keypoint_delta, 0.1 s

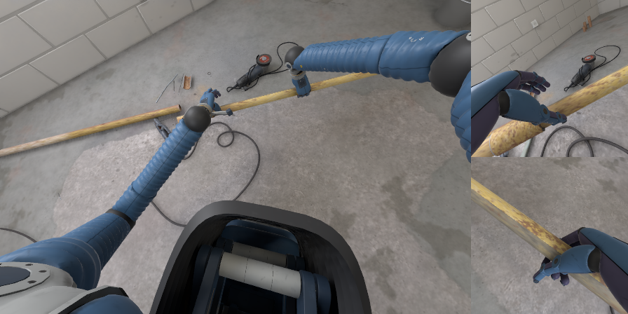R 259 744 641, 12 84 53, 40 45 -80, 0, tips 14 23 145, 19 46 130, 6 27 104, -8 24 95. L -139 629 458, 25 93 28, 25 22 -94, 74, tips 17 -26 148, 23 -115 141, 6 -115 143, -10 -116 137. Camera 957, -11 93 34, 99 12 0

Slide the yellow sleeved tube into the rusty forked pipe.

R500487501500505494500504493t490518497i500486492m500494491r501494492 L502520497500500508500500498t500499500i500500500m500500500r500500500
